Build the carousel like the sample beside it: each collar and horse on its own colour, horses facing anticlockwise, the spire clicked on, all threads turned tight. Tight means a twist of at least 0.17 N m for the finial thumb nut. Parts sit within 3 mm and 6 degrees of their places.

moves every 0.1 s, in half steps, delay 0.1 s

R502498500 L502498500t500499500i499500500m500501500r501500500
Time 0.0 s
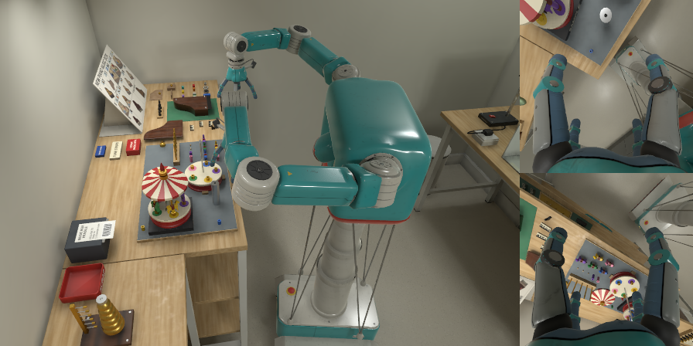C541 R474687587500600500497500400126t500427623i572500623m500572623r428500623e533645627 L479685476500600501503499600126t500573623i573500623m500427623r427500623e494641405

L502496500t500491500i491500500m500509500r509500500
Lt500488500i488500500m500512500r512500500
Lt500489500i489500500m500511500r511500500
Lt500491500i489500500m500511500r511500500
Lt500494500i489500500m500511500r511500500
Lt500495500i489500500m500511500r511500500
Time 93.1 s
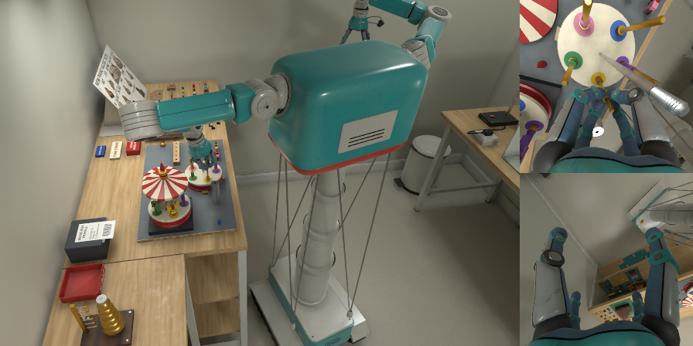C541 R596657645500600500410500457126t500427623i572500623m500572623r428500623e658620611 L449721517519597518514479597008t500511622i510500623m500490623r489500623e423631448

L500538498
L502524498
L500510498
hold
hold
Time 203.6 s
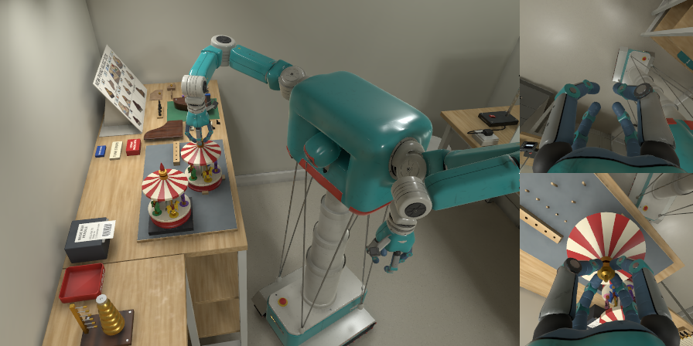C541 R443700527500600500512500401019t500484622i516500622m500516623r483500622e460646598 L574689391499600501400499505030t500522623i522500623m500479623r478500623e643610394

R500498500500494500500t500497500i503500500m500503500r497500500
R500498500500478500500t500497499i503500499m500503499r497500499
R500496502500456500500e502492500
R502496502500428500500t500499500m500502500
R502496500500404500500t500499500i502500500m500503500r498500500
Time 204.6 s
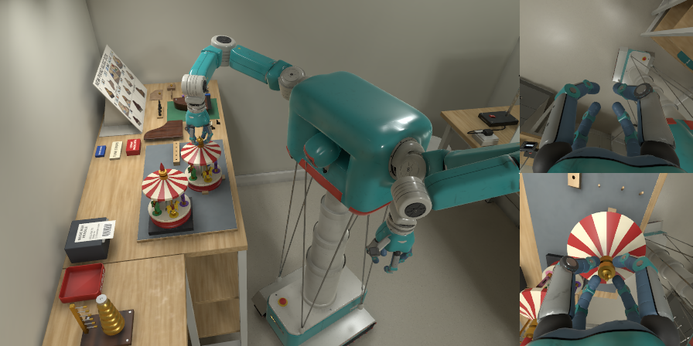C541 R443699527500600499596500471030t500478623i521500623m500522623r478500623e460646598 L574689391499600501400499505030t500522623i522500623m500479623r478500623e643610394

R500498502500390500500
R502498502500390500500
R502496500500390502500e500496498
R500496500500392502500
R500496502500392500500
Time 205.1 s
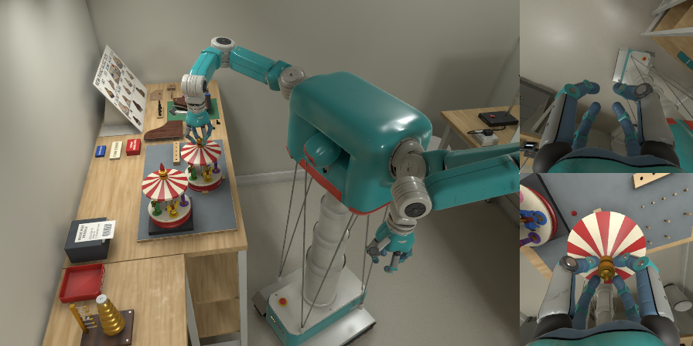C541 R443699527500600499575501567031t500478623i522500623m500522623r478500623e460647598 L574689391499600501400499505030t500522623i522500623m500479623r478500623e643610394

R502498502502390500500
R502498500500390500500
R500498500500392500500
R500498500500390500500
R500498500500390500500
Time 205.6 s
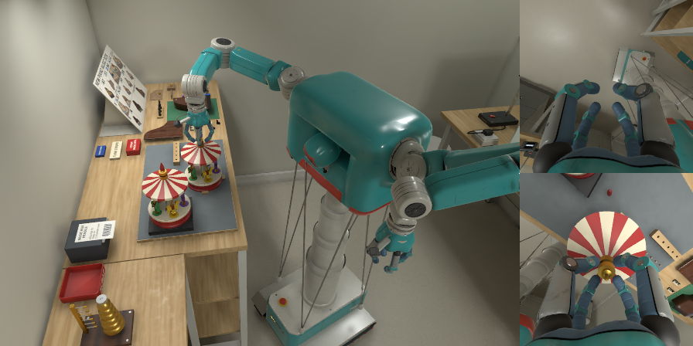C541 R443699527500600500482500598031t500478623i522500623m500522623r478500623e460648598 L574689391499600501400499505030t500522623i522500623m500479623r478500623e643610394

R502498500500390500500e500500500
R502498500500392500500
R502498500500392500500
R500498502500390500500
R500498502500390500500
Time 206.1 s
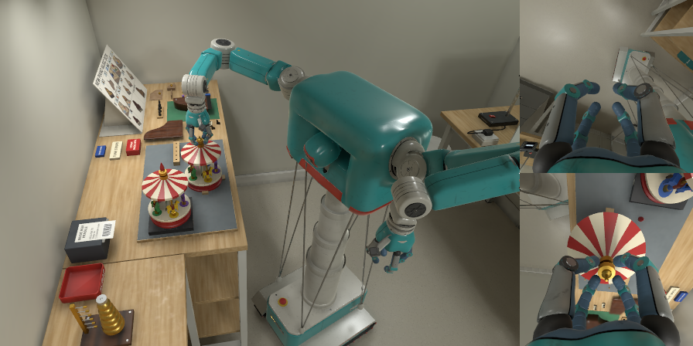C541 R443699527500600500407500536031t500478623i522500623m500522623r478500623e460649598 L574689391499600501400499505030t500522623i522500623m500479623r478500623e643610394

R500498500500390500500
R502498500500390500500e500496498
R502498500500390500500
R502496500500394500500
R500496500500408500500
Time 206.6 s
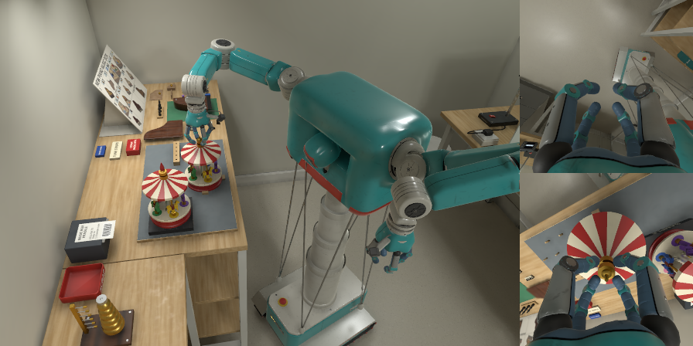C541 R443699527500600500421499439031t500478623i522500623m500522623r478500623e460649598 L574690391499600501400499505030t500522623i522500623m500479623r478500623e643610394

R500498500500430500500
R500498500500460500500
hold
hold
hold
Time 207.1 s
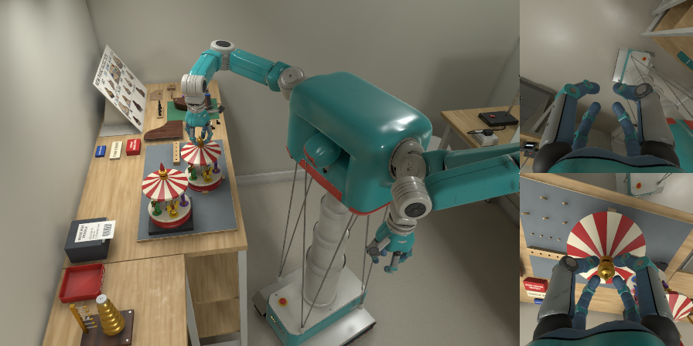C541 R443699527500600500463500407031t500478623i522500623m500522623r478500623e460650598 L574689391499600501400499505030t500522623i522500623m500479623r478500623e643610394

R502498500500504502500t500505500i495500500m500496500r505500500
R502498500500510502500
R502498502500524500500t500505500r505500500
R500498502500544500500t500505500i495500500m500496500r505500500
R500498500500572500500t500505500i495500500m500496500r505500500
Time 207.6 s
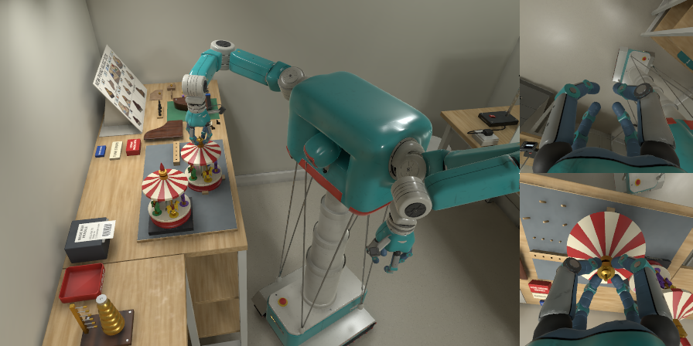C541 R443699527499600500455499411023t500482623i518500623m500519623r482500623e460650598 L574689391499600501400499505030t500522623i522500623m500479623r478500623e643610394

R502498500500596500500t500500499i499500500m500496500r506500500
R502498500500606500500t500503498i496500498m500497499r505500498
R500500500498608500500t500508496i489500494m500491495r511500494
R500500500498610500500t500510496i487500494m500489494r513500493e502494502
R500498500500610500500
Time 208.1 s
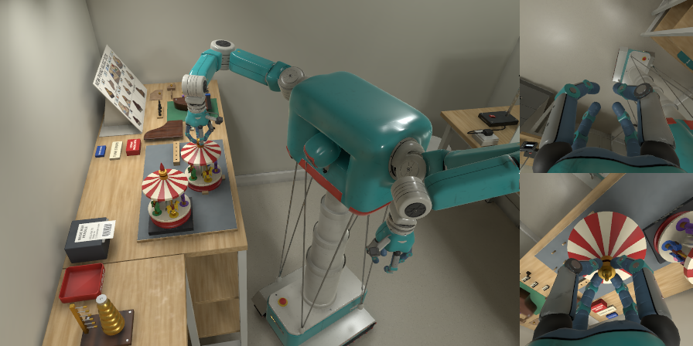C541 R443699527499600500406499466020t500483623i517500624m500517623r484500624e460650598 L574689391499600501400499505030t500522623i522500623m500479623r478500623e643610394

R500498500500608500500t500508496r512500494
R500498500500610500500
R500498500500610500500t500509496i488500494m500489495r513500493
R500498500500610500500t500508496m500490495r512500493
R500498500500610502500e502490502
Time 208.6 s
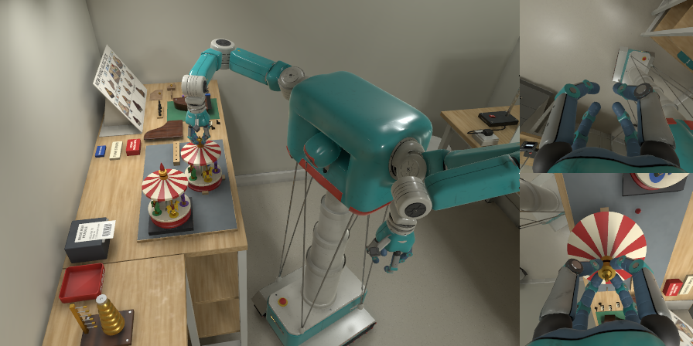C541 R443700527500600500429500570019t500485623i516500623m500516622r485500623e460649598 L574689391499600501400499505030t500522623i522500623m500479623r478500623e643610394

R500498502500610502500r512500494
R500498502500610500500
R500498502498610500500
R500498502500608500500
R500498502500610500500
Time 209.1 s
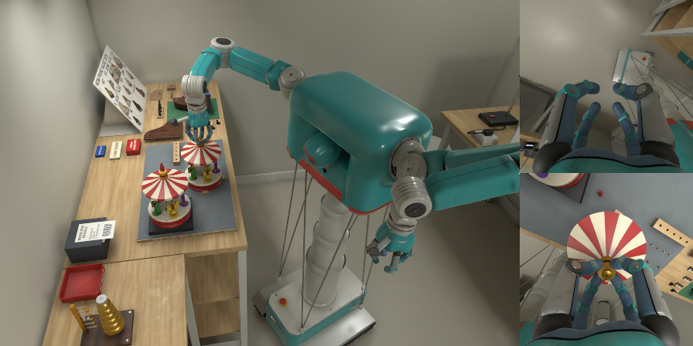C541 R443700527500600499523501597019t500485623i516500623m500516622r484500623e460648598 L574689391499600501400499505030t500522623i522500623m500479623r478500623e643610394

R500498502500610500500
R502498502500610500500t500509496i487500494m500488495r514500493
R502498502500610500500t500508496i489500495m500490495r512500494e502492500
R502498502500610500500
R502498502500610500500t500509496i487500494m500488495r514500493
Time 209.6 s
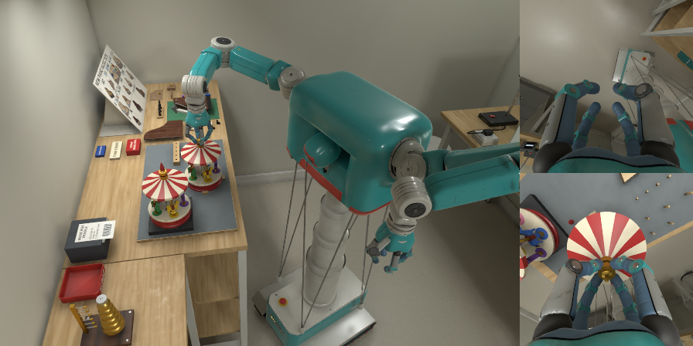C541 R443700527499600500592501540018t500485623i516500623m500516622r484500623e460647598 L574689391499600501400499505030t500522623i522500623m500479623r478500623e643610394

R502498502500608500500t500510495i486499493m500487494r516500492
R502498502500608500500t500512494i484499492m500485493r517499491
R502498500500608500500
R502498500500610500500
R502498500498608500500t500509496i487499494m500488494r515499493e502494502
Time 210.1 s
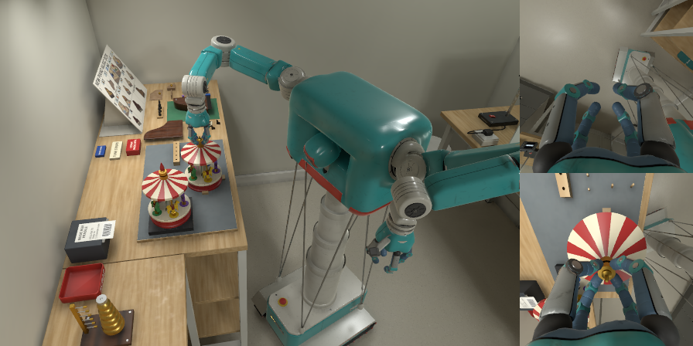C541 R443700527499600500582501442018t500485623i516500623m500516622r484500623e460646598 L574689391499600501400499505030t500522623i522500623m500479623r478500623e643610394

R502498500498592500500r515499493
R502498500500570500500
R502498500500538500500i486499493r515499492
R502498500500514500500
hold
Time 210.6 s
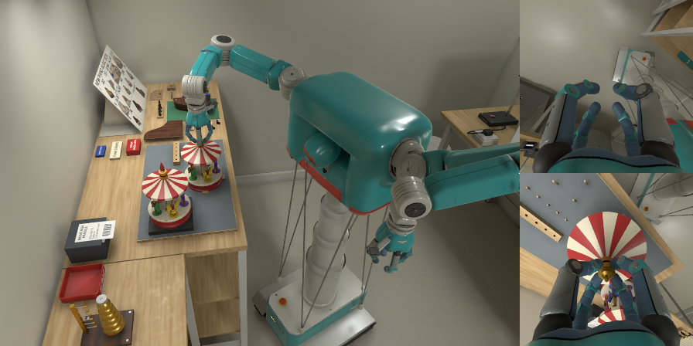C541 R443700527499600500513500401018t500485623i516500623m500516622r485500623e460645598 L574689391499600501400499505030t500522623i522500623m500479623r478500623e643610394

hold
R502498500500496500500t500508496i489499495m500490495r512499494
R502498500500494500500t500503499i496500499m500497499r504500499
Rt500499500i501500500m500501500r499500500
R502498500500494500500t500498500i502500500m500502500r498500500
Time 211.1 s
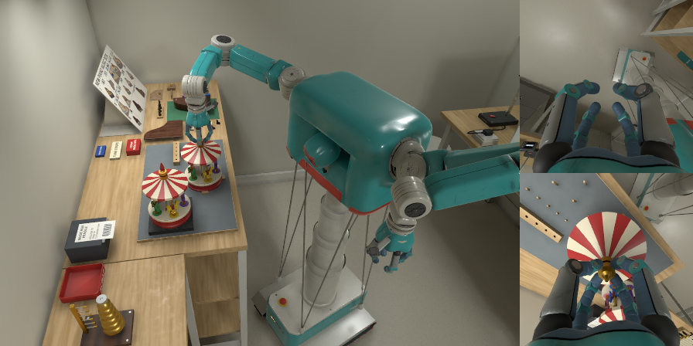C541 R443700527499600500513500401019t500484623i516500623m500517623r484500623e460645598 L574689391499600501400499505030t500522623i522500623m500479623r478500623e643610394

R502498500500478500500t500497500i503500500m500503500r497500500
R500498500500456500500t500496500i504500500m500504500r496500500
R500496500500428500500t500495500i504500500m500504500r495500499
R500496500500404500500r497500500
R500498502500392500500t500498500r498500500
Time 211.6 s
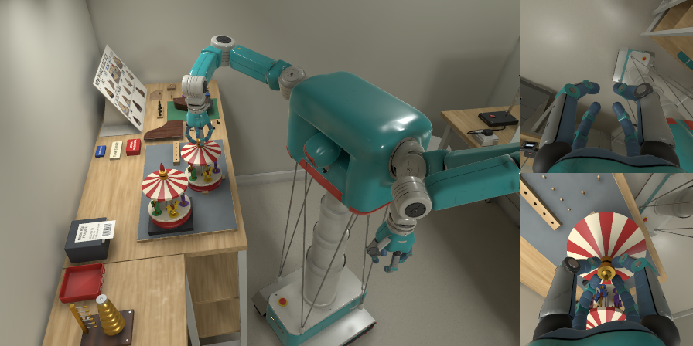C541 R443700527499600500537500407026t500480623i520500623m500520623r480500624e460646598 L574689391499600501400499505030t500522623i522500623m500479623r478500623e643610394

R500498502500390500500e502496502
R502496500500390500500
R502496500500390500500
R502498500500390500500
R500498500500390500500
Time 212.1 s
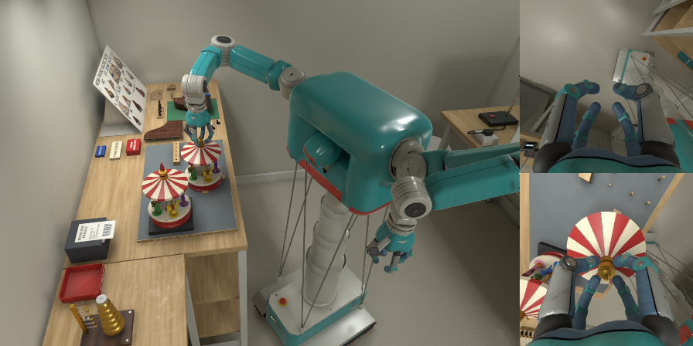C541 R443699527500600500600500491031t500478623i522500623m500522623r478500623e460646598 L574689391499600501400499505030t500522623i522500623m500479623r478500623e643610394

R500498500500390500500
R500498502500392500500
R502496502500390502500
R502498500500390502500
R502498500500390500500e500500500
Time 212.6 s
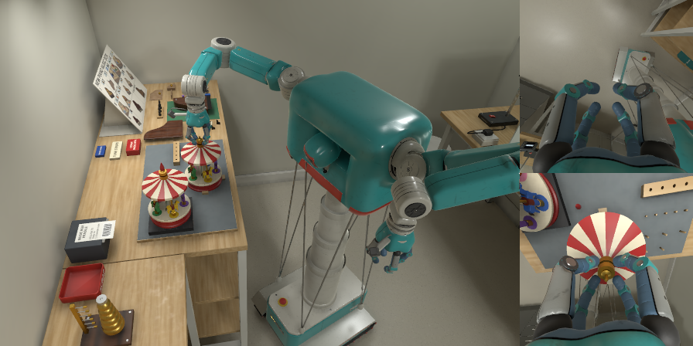C541 R443699527499600500559501581031t500478623i522500623m500522623r478500623e460648598 L574689391499600501400499505030t500522623i522500623m500479623r478500623e643610394

R500498500500390500500
R500496500500392500500
R500498502502390500500
R500498500500390500500
R502498500500390500500
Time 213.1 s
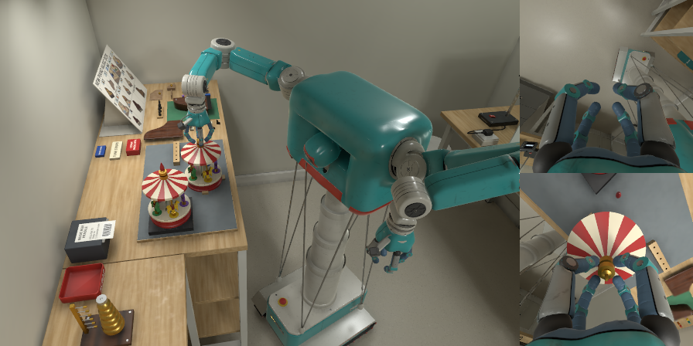C541 R443699527499600500462500592031t500478623i522500623m500522623r478500623e460649598 L574689391499600501400499505030t500522623i522500623m500479623r478500623e643610394

R502498500500392500500e500496498
R502498500500390500500
R500496500500390500500
R500498502500390500500
R500498502500390500500
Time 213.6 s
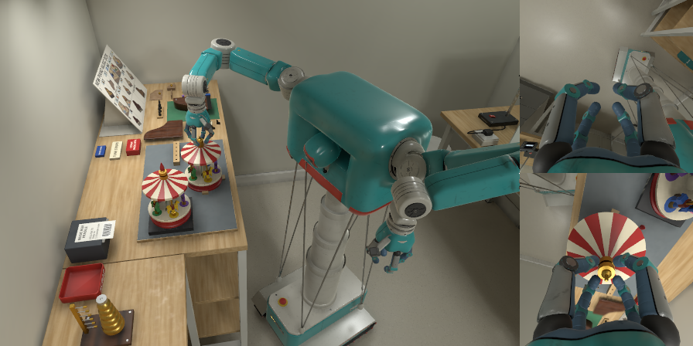C541 R443699527499600500401500515031t500478623i522500623m500522623r478500623e460649598 L574689391499600501400499505030t500522623i522500623m500479623r478500623e643610394

R502498500500390500500
R502498500502390500500
R502498500502394500500
R500498500500408500500
R500498500500430500500
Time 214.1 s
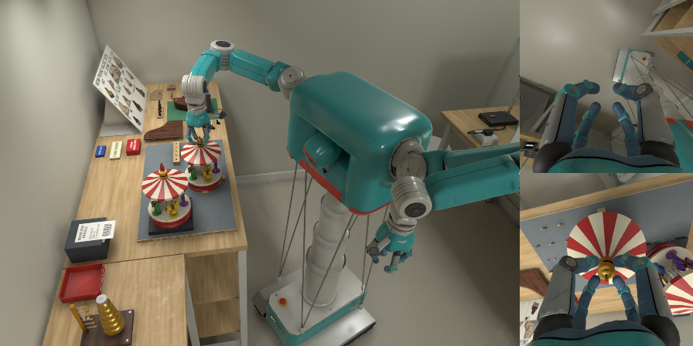C541 R443700527500600500435500424031t500478623i522500623m500522623r478500623e460651598 L574689391499600501400499505030t500522623i522500623m500479623r478500623e643610394

R502496500500460500500
hold
hold
R500498502
Rt500505500i496500500m500497501r505500500
R500498502500504500500i495500500m500496501
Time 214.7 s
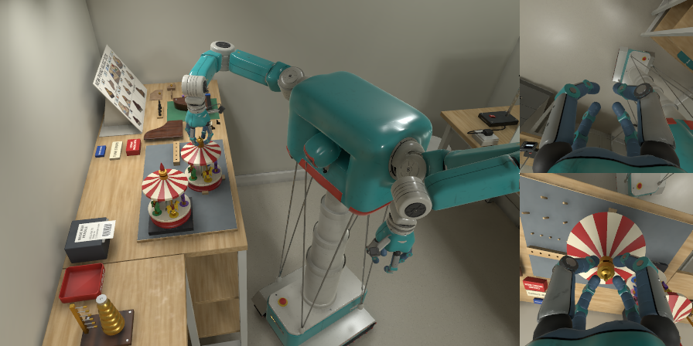C541 R443699527500600500464500407031t500478623i522500623m500522623r478500623e459651598 L574689391499600501400499505030t500522623i522500623m500479623r478500623e643610394

R500498500500510500500t500506500i495500500m500496500r506500500
R502498500500524500500t500506500i495500500m500494500r506500500e502490502
R502498500500544500500t500502500i499500500m500494500r506500500
R500498500500574500500t500500499r501500500
R500500500498600500500t500506497i492500496m500493496r508500496
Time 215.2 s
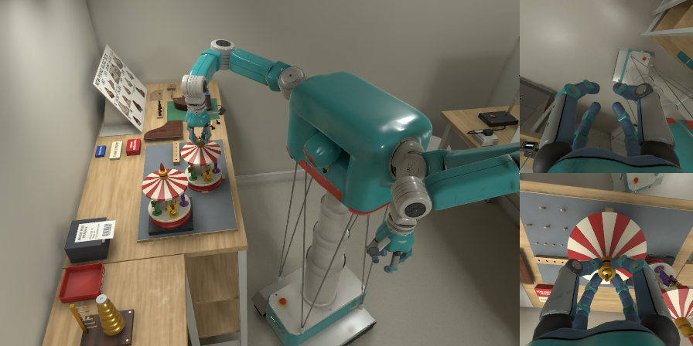C541 R443699528500600500447500415021t500484624i518500624m500518624r483500624e460650598 L574689391499600501400499505030t500522623i522500623m500479623r478500623e643610394

R502500500498614500500t500513493i482500491m500485491r517500490
R502498500500618500500t500516492i479500489m500482489r521500488
R502498500500616500500
R502498500500616500500i480500489
R500500500500618500500t500515492m500481489r521500488
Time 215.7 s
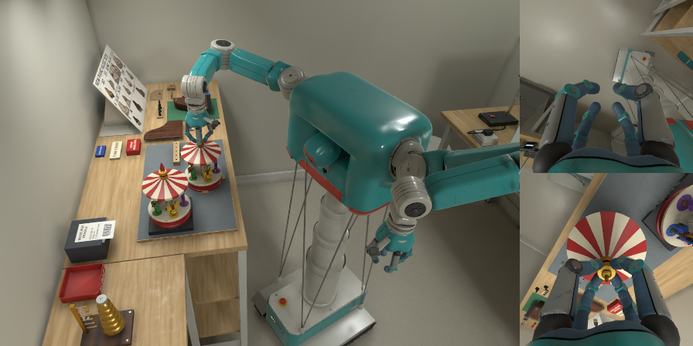C541 R443700527500600500400500501018t500484623i516500623m500516623r485500623e460650598 L574689391499600501400499505030t500522623i522500623m500479623r478500623e643610394

R500504500500616500500i479499489
R500506500500616502500t500516491i478499487m500480488r522499486e500494498
R500510500500618500500t500518490i476499485m500477486r525499484
R500510500500618500500t500519489i474499484m500476485r526499483
R500508502500616500500i474499484m500475484r526499483
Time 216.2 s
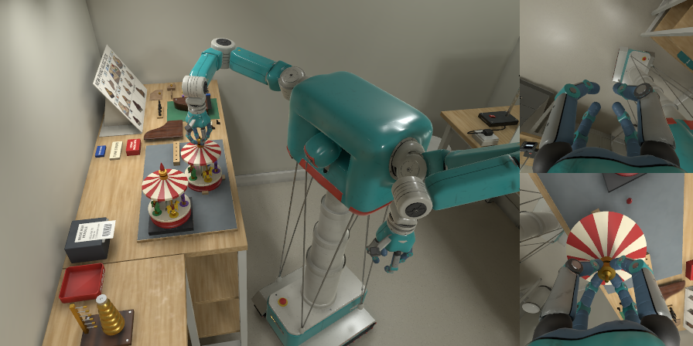C541 R443700527499600500455500589017t500485623i516500622m500515622r485500623e460648598 L575689391499600501400499505030t500522623i522500623m500479623r478500623e643610394

R500508502500616500500i474499484r526499483
R500508502500616500500i474499484r526499483
R500508502500616500500
R500508502500614498500e500496500
R500508502500594498500
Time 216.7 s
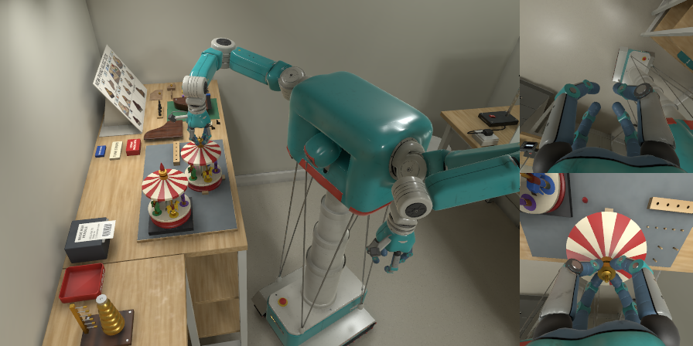C541 R443700527499600500558501582017t500485623i516500622m500515622r485500623e460648598 L575689391499600501400499505030t500522623i522500623m500479623r478500623e643610394

R500508502500574500500
R500508502500564500500
R500508502500562498500i474499484m500476485r526499483
R500508502500560498500i474499484r526499483
R500508502500560500500i474499484r526499483
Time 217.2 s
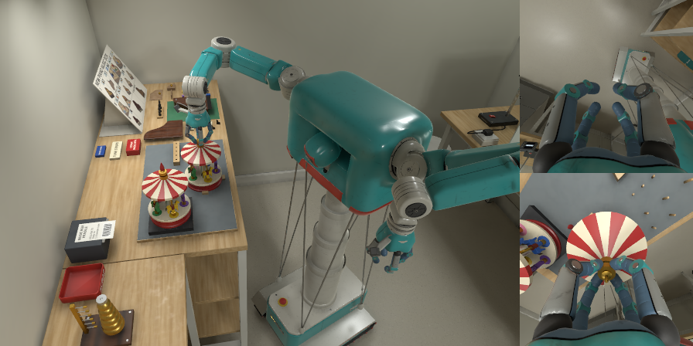C541 R443700527499600499597501523017t500485623i516500622m500515622r485500623e460647598 L575689391499600501400499505030t500522623i522500623m500479623r478500623e643610394

R500508502500562500500i474499484r526499483
R500508502500558498500i474498484r526498483
R500508502500544498500i474498484r526498483
R500508502500530498500i474498484r526498483
R500508502500524498500i474498484r526498483
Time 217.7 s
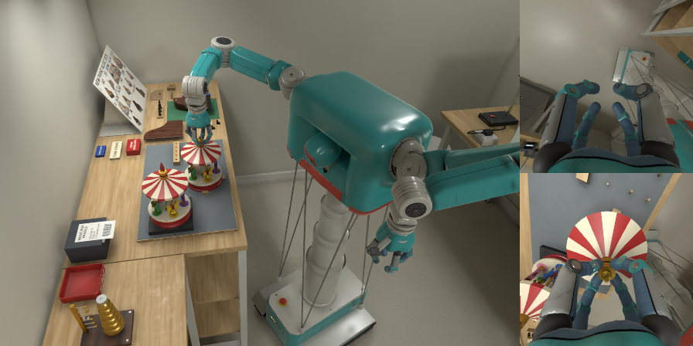C541 R443700527499600499596501473017t500485623i516500622m500515622r485500623e460647598 L574689391499600501400499505030t500522623i522500623m500479623r478500623e643610394

R500508502500522500500i474498484r526498483
R500508502500522500500i474498484r526498483
R500498500500500500500i474498484r526498483
Ri474498484r526498483
Ri474498484r526498484
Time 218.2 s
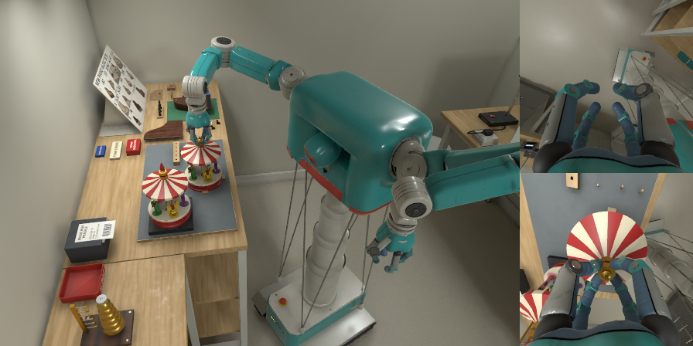C541 R443700527499600499592501460017t500485623i516500623m500515622r485500623e460647598 L574689391499600501400499505030t500522623i522500623m500479623r478500623e643610394

Ri474498484r526498484
Ri474498484r526498484
Rt500517491i476498486m501478487r524498486
R500500502500498500500t500508497i489499495m500489495r512499495
R500498502500494500500t500499500i500500501m500501500r499500500
R500498500500494500500t500498500i502500500m500502500r499500500
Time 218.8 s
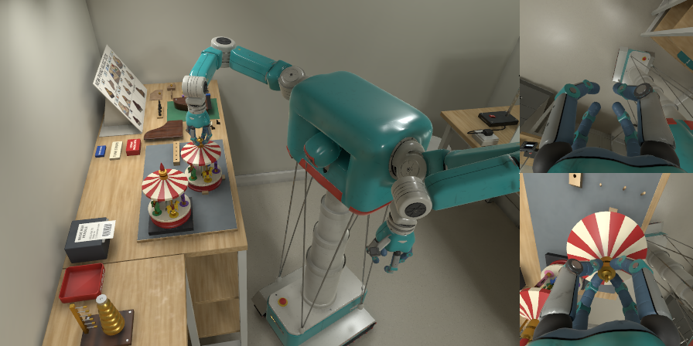C541 R443700527499600499593501463018t500484623i516500623m500516623r485500623e460647598 L574689391499600501400499505030t500522623i522500623m500479623r478500623e643610394

Rt500497500i503500500m500503500r497500500
Rt500497499i503500499m500503499r497500499
Rt500491500i510500500m500510500r489500500
Rt500489500i511500500m500511500r488500500
hold
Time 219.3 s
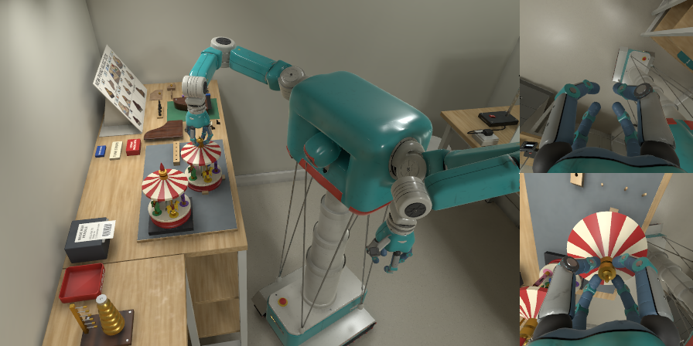C541 R443700527499600499594501465027t500479623i521500623m500520622r481500623e460647598 L574689391499600501400499505030t500522623i522500623m500479623r478500623e643610394

Ri505500500
hold
Rt500502500i498500500m500499500r502500500
R500486500500498500500t500511500i490500500m500490500r511500500
R502470498t500503499i495500499m500496499r505500499
R492456495500494500500t500501500i499500500m500500501r502500500
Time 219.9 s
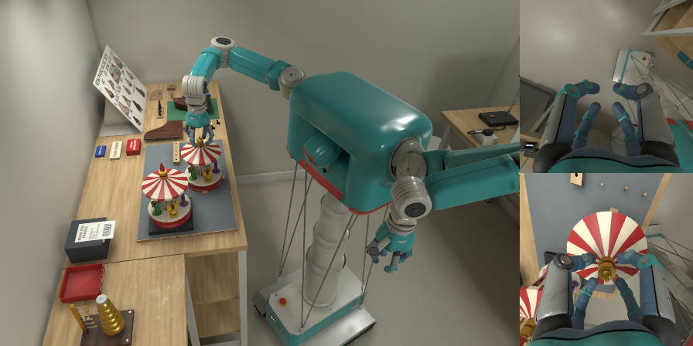C541 R443699527499600499594501466041t500473623i527500623m500527623r473500623e460647598 L574689391499600501400499505030t500522623i522500623m500479623r478500623e643610394

R479448490498488500500t500505500i495500500m500496500r505500500
R453468490498480498500t500504500i496500500m500497500r504500500
R424502493498474498500t500505500m500495500r505500500
R410530492498468498500t500503500i496500500m500495500
R411546490498466500500t500507497i490500496m500490496r510500495
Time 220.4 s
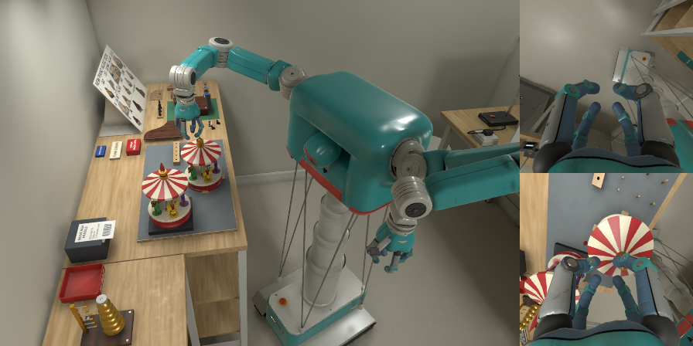C541 R433692525500600498598499479029t500480623i521500623m500522623r480500623e457647594 L574689391499600501400499505030t500522623i522500623m500479623r478500623e643610394

R419558483498464500500t500501500i500500501m500499500r501500500
R432564478498464500500i500500501m500500501
R451574469500462500500i503500502
R469584463500462500500m500501501
R491590461498464498500
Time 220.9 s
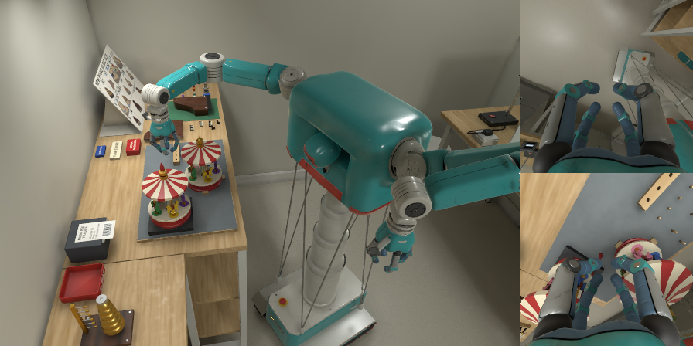C541 R413708519503600497599497513023t500482623i518500623m500519623r483500623e451657581 L574689391499600501400499505030t500522623i522500623m500479623r478500623e643610394

R514590461498468498500
R529582466498474500500
R535568473498478500500
R530550483498486500500
R519530494500494500500
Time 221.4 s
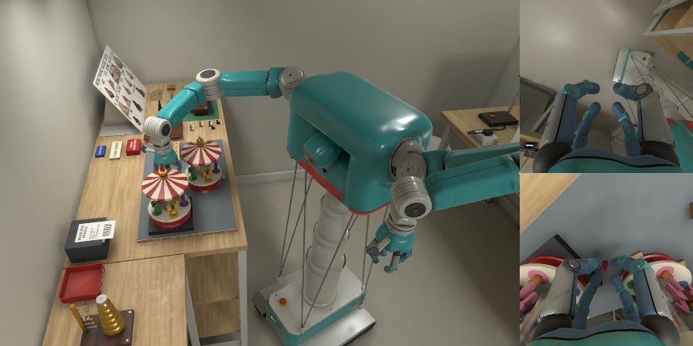C541 R415730510506600497592496538023t500482623i518500623m500518623r482500623e450669573 L574689391499600501400499505030t500522623i522500623m500479623r478500623e643610394

R508516499
hold
R502498500
R502496500
hold
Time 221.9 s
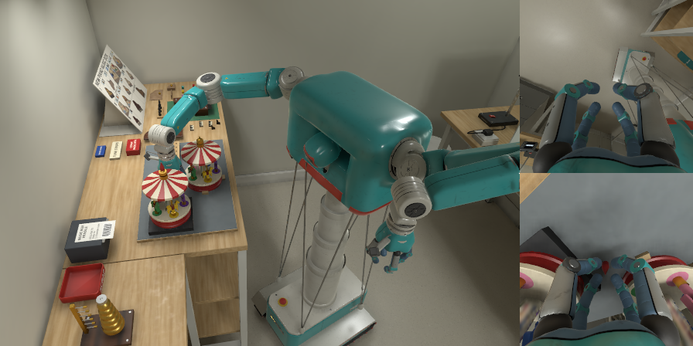C541 R418737508506600498590495543023t500482623i518500623m500518623r482500623e450672572 L574689391499600501400499505030t500522623i522500623m500479623r478500623e643610394

R512498495
R527498488500498502500
R525498488
R512498495
R504504500
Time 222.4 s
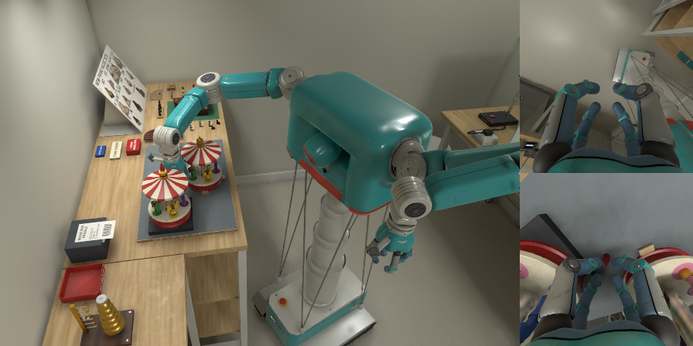C541 R422737506505600498590496543023t500482623i518500623m500518623r482500623e450672572 L574689391499600501400499505030t500522623i522500623m500479623r478500623e643610394

R502510502
R502514500
R500516500
R500520502
R500520502
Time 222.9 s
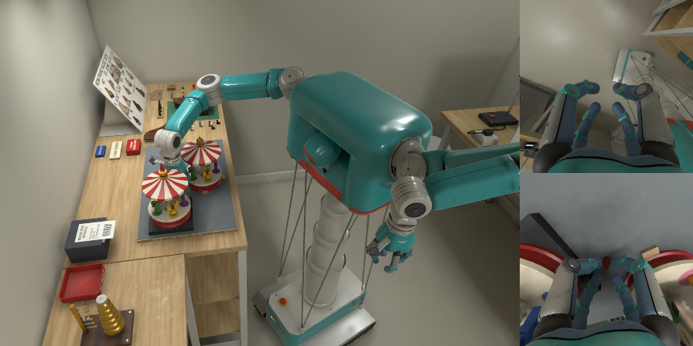C541 R422741506505600498590496543023t500482623i518500623m500518623r482500623e451674572 L574689391499600501400499505030t500522623i522500623m500479623r478500623e643610394

R502518500
R502514500
R502508500
hold
hold
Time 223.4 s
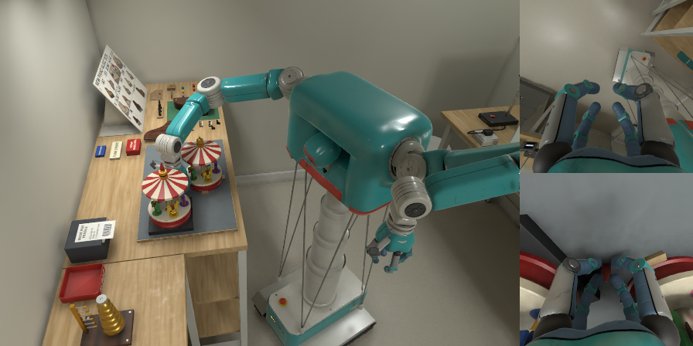C541 R423745506505600498590496543023t500482623i518500623m500518623r482500623e451676571 L574689391499600501400499505030t500522623i522500623m500479623r478500623e643610394

Rt500501500i498500500m500498500r501500500
Rt500505500i495500500m500495500r505500500
Rm500495500
Rt500505500i494500500m500495500r505500500
Rt500505500i494500500m500494500r505500500
Rt500505500i494500500m500494500r505500500
Rt500501500i499500499m500496500r501500500
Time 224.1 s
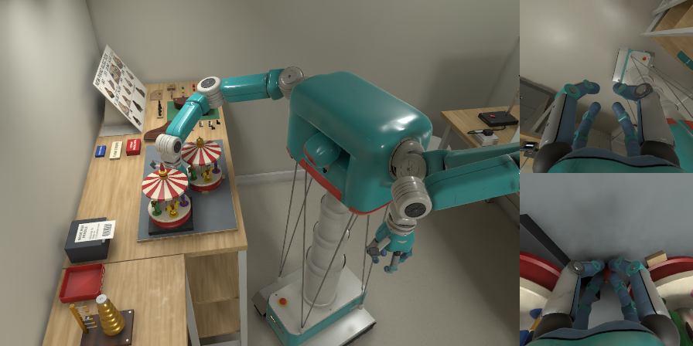C541 R423745506505600498590496543013t500487623i513500624m500513624r487500623e451676571 L574689391499600501400499505030t500522623i522500623m500479623r478500623e643610394

Rt500504498i492500496m500493496r507500496
Rt500509494i485500490m500485490r515500491
Rt500514491i479500487m500480486r520500487
Rm500481488
Rm500482489
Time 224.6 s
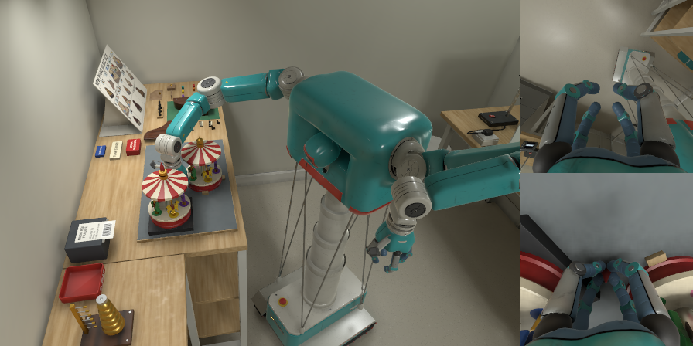C541 R422745506505600498590496543008t500489623i510500623m500511623r489500623e451676571 L574689391499600501400499505030t500522623i522500623m500479623r478500623e643610394

Rt500512493r518500489
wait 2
R494490503
R485476509
R473450514
R466428519
